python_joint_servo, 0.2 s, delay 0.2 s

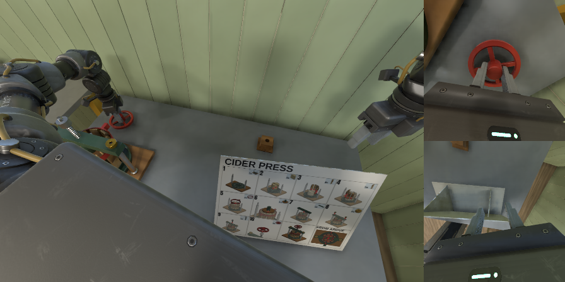R joints 120 22 -115 103 -71 24 130, 521 -180 312, 0 -1 -100, 63 -78 0, 46. L joints 55 69 -69 55 -73 -3 -154, 420 693 45, 1 0 -100, 73 68 1, 31. Torso joints 737. Base. Camera 115 35 682, 50 27 -82, 47 -88 0
right.servo_j([2.088, 0.388, -2.010, 1.804, -1.244, 0.411, 2.271])
right.gripper.move(0.046)
left.servo_j([0.966, 1.205, -1.208, 0.955, -1.271, -0.050, -2.683])
left.gripper.move(0.031)
torso.move(0.737)
base.move(0.000, 0.000, 0.000)

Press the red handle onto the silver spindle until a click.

right.servo_j([2.088, 0.389, -2.011, 1.803, -1.244, 0.411, 2.270])
left.servo_j([0.940, 1.516, -1.079, 1.430, -1.311, 0.015, -2.331])
left.gripper.move(0.000)
